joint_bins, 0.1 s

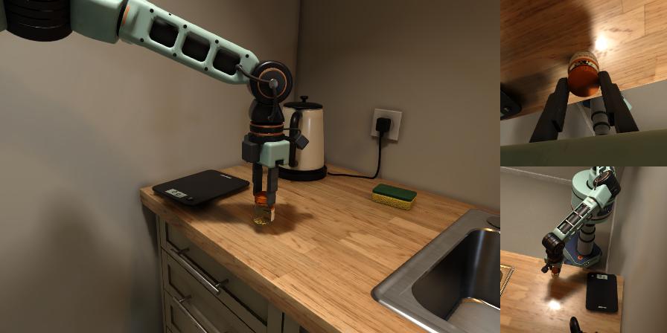R joints 32 74 -51 60 55 67 154, 448 -581 73, 0 0 -100, -80 -60 0, 36. Torso joints 285. Camera -154 -587 338, 95 6 -31, 7 -100 3

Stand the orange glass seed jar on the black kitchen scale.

123 125 130 128 125 128 121 83 128
